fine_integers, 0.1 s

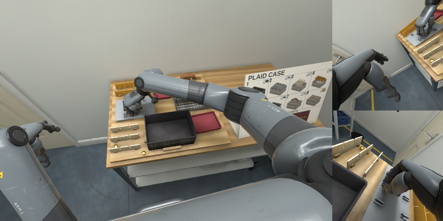R 572 39 50, -5 1 -100, 6 100 1, 5, tips 17 35 124, 24 57 125, 6 57 124, -13 41 61. L 399 309 199, 0 0 -100, -100 0 0, 96, tips 17 13 122, 29 -106 123, 6 -107 125, -13 -40 67. Base. Head -13 55. Camera 120 -16 682, 56 -13 -82, -22 -98 0
57197,3893,4957,-1002,-30924,-109,489,1681,3545,12392,2434,5659,12498,560,5709,12404,-1327,4061,6070,39923,30901,19875,22201,-22214,-4,9600,1680,1297,12184,2906,-10596,12350,560,-10688,12460,-1310,-4017,6657,0,0,0,-2221,9602

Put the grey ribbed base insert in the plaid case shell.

57211,3896,5641,-996,-30929,-114,0,1899,5292,11802,2334,4665,12104,560,5121,12112,-1327,4161,5770,39943,30901,19867,22200,-22214,-5,9600,1683,1260,12197,2905,-10594,12350,560,-10686,12460,-1294,-3967,6683,5,0,-2,-2208,9601
